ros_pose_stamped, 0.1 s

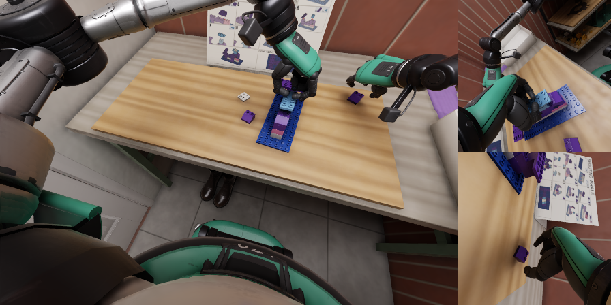R 638 -258 62, 50 -33 -80, 55 83 0, 32, tips 15 14 124, 15 79 125, 6 43 74, -10 40 66, -21 39 59. L 478 -34 128, 0 0 -100, 15 99 1, 0, tips 18 -35 106, 18 -58 107, 6 -44 74, -10 -40 66, -22 -39 59. Base. Camera 142 19 419, 46 16 -87, 25 -97 -4
right_pose: {position: {x: 0.6384, y: -0.2583, z: 0.0619}, orientation: {x: 0.276, y: 0.909, z: -0.089, w: 0.300}}
right_gripper: {position: 0.0323}
right_thumb: {thumb_x: 0.0147, thumb_y: 0.0140, thumb_z: 0.1243}
right_index: {index_x: 0.0148, index_y: 0.0794, index_z: 0.1251}
right_middle: {middle_x: 0.0063, middle_y: 0.0433, middle_z: 0.0739}
right_ring: {ring_x: -0.0098, ring_y: 0.0402, ring_z: 0.0656}
right_little: {little_x: -0.0212, little_y: 0.0387, little_z: 0.0595}
left_pose: {position: {x: 0.4784, y: -0.0340, z: 0.1281}, orientation: {x: 0.076, y: 0.997, z: 0.003, w: 0.001}}
left_gripper: {position: 0.0004}
left_thumb: {thumb_x: 0.0177, thumb_y: -0.0352, thumb_z: 0.1056}
left_index: {index_x: 0.0185, index_y: -0.0577, index_z: 0.1070}
left_middle: {middle_x: 0.0065, middle_y: -0.0436, middle_z: 0.0738}
left_ring: {ring_x: -0.0095, ring_y: -0.0400, ring_z: 0.0657}
left_little: {little_x: -0.0215, little_y: -0.0390, little_z: 0.0588}
base: {forward: 0.0000, left: 0.0000, turn_left: 0.000}

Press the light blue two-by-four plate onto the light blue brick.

right_thumb: {thumb_x: 0.0148, thumb_y: 0.0141, thumb_z: 0.1243}
right_index: {index_x: 0.0149, index_y: 0.0803, index_z: 0.1251}
right_middle: {middle_x: 0.0063, middle_y: 0.0433, middle_z: 0.0741}
right_ring: {ring_x: -0.0099, ring_y: 0.0406, ring_z: 0.0657}
right_little: {little_x: -0.0210, little_y: 0.0394, little_z: 0.0586}
left_gripper: {position: 0.0010}
left_thumb: {thumb_x: 0.0177, thumb_y: -0.0344, thumb_z: 0.1060}
left_index: {index_x: 0.0185, index_y: -0.0580, index_z: 0.1074}
left_middle: {middle_x: 0.0063, middle_y: -0.0436, middle_z: 0.0746}
left_ring: {ring_x: -0.0101, ring_y: -0.0401, ring_z: 0.0660}
left_little: {little_x: -0.0209, little_y: -0.0391, little_z: 0.0585}
